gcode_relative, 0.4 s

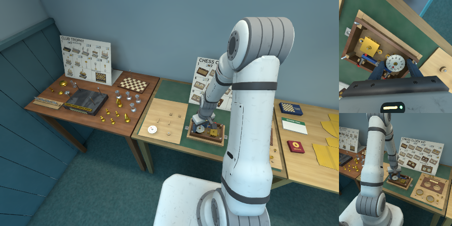R 469 90 51, 0 1 -100, -59 81 1, 64. Base. Camera -3 166 764, 60 13 -79, 21 -98 0

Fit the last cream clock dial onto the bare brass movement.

G91 G1 X-4.1 Y22.6 Z30.3 A0.0 B-0.1 C-1.5 S63.7
